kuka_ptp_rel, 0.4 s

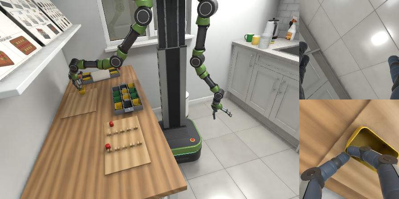R joints 97 34 61 -21 -61 -147, -38 -862 916, 0 0 -100, 59 81 0, 12, tips 0 -8 146, 12 5 144, -12 37 147. L joints 54 -14 56 0 -52 0, 195 382 552, 29 41 -87, -50 -71 -50, 126, tips 0 75 145, 12 -74 147, -12 -74 147. Torso joints 691. Base. Camera 1327 -294 1539, -85 3 -53, 10 99 -10

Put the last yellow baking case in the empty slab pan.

R: PTP_REL {A1 -0.38, A2 -5.07, A3 12.62, A4 1.03, A5 -7.19, A6 -2.52}
R: GRIP(8.8)
